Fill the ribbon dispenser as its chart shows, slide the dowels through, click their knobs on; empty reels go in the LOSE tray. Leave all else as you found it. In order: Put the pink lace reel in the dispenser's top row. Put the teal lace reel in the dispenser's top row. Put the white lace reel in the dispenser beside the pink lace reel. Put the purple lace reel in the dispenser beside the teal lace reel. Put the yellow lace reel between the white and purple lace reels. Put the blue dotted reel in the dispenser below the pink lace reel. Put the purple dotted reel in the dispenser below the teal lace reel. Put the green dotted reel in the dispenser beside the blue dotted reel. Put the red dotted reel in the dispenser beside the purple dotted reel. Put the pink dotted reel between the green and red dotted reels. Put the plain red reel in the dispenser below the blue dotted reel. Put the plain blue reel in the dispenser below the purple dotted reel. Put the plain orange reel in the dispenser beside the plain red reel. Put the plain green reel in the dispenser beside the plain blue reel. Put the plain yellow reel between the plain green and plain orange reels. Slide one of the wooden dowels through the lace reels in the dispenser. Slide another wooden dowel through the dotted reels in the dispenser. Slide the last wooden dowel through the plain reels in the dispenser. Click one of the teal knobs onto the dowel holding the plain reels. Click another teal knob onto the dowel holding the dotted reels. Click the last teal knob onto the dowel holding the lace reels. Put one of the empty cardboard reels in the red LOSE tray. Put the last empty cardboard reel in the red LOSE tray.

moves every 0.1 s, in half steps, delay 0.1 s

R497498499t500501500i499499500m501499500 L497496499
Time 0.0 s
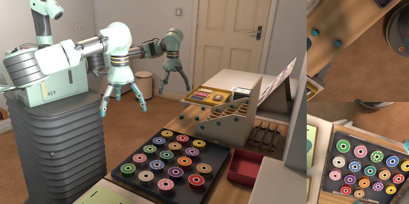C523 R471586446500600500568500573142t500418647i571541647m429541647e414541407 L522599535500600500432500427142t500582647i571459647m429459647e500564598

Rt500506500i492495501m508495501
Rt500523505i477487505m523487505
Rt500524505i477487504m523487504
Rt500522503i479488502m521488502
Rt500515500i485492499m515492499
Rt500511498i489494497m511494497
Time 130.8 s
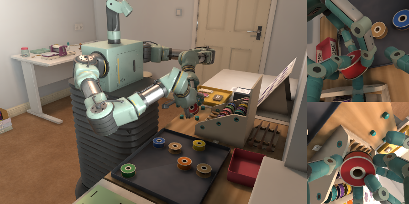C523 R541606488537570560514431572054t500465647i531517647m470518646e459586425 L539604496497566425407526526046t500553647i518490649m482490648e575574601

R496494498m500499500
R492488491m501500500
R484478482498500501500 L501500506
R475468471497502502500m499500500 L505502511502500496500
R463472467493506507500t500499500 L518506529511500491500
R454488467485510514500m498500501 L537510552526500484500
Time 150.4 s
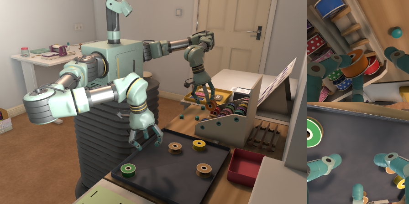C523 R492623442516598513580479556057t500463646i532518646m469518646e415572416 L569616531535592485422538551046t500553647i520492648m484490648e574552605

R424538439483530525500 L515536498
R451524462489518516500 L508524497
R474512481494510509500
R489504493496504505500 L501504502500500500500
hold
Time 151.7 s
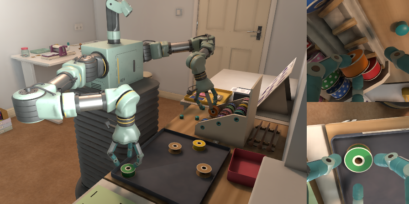C523 R476632429500600500592500540057t500463646i532518646m469518646e407572417 L572623531537592488423537552046t500553647i520492648m484490648e574556603

hold
hold
R500502500 L499502503
R500508500 L499504503500502500500
R499520503 L498512504502504499500
R499528503 L499518503
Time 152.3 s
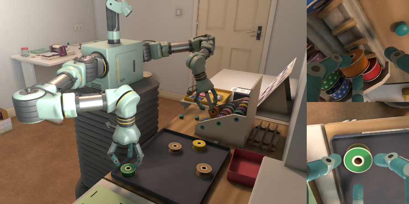C523 R477632429500600500592500540057t500463646i532518646m469518646e407572417 L572624531537592488423537552046t500553647i520492648m484490648e575557603

R499536503 L498522504502506499500
R498538501 L500524504502506499500
R498532501 L500520504502506499500
R499522503 L500514504
R499512503 L499506503
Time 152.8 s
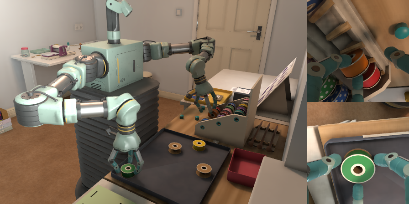C523 R477640429500600500592500540057t500463646i532518646m469518646e407575418 L572628532537592488426537556046t500553647i520492648m484490648e575560603

hold
hold
hold
hold
Li503498500m497498500
Li504498500
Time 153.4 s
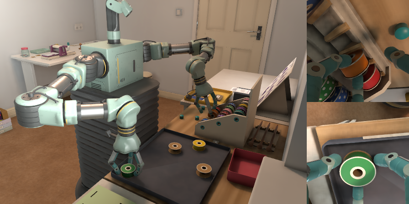C523 R477641430500600500592500540057t500463646i532518646m469518646e408576418 L572629532537592488426537556046t500553647i520492648m484490648e575561603

hold
Li501499500m497498500
Li499499499m498499499
hold
Li499499499
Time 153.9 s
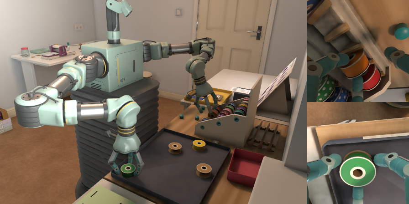C523 R477641430500600500592500540057t500463646i532518646m469518646e408576418 L572629532537592488426537556051t500553647i523489648m480488648e575561603

hold
Li500499500
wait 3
Rt500504500i496498500m503498500 L497488502
Rt500505500 L493476504
R498494501t500505500i496498500m503498500 L486454504498500501500
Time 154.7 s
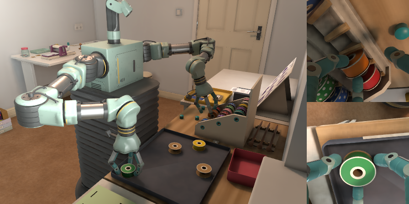C523 R477641430500600500592500540055t500464646i531517646m469518646e407576418 L572629532537592488426537556051t500553647i521488647m479488647e575561603

R499488503t500501500i499500500m499500500 L479438501497500502500
R502470503t500504499i494497498m505497499 L472430494490500506500
R507450507502498499500t500508497i489493496m511494497 L465432482483498511500
R522434520505492492500t500511496i486491495m515492495 L459442471473498517500
R540424539509484488500 L454454463467498523500
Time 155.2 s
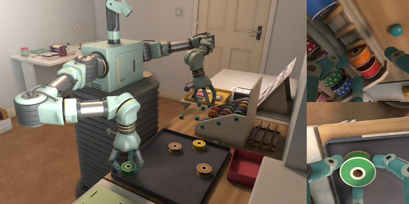C523 R477638430500600500592500540050t500467646i528517646m471517646e408575418 L568618531535592484425537554051t500553647i521488647m479488647e574553605

R568428564513474480500 L452462457464498525500
R589436584518466472500 L450464453462498526500
R606444599522460467500 L449466452461498524500
R613450607523456465500 L449466452461498524500
R615452610523456462500 L449466452461498524500
